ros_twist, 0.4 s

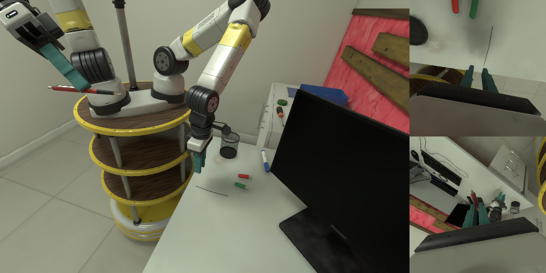R 473 -173 419, 50 47 -73, -85 11 -51, 9. L 495 108 85, -1 0 -100, 66 -76 -1, 24. Camera 938 -121 571, -72 39 -58, 45 89 5

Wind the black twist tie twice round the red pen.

right_twist: {linear: {x: -0.152, y: -0.108, z: 0.060}, angular: {x: -0.17, y: -0.16, z: 0.24}}
right_gripper: {position: 0.000}
left_twist: {linear: {x: 0.013, y: -0.043, z: -0.044}, angular: {x: 0.00, y: 0.00, z: 0.00}}
left_gripper: {position: 0.024}
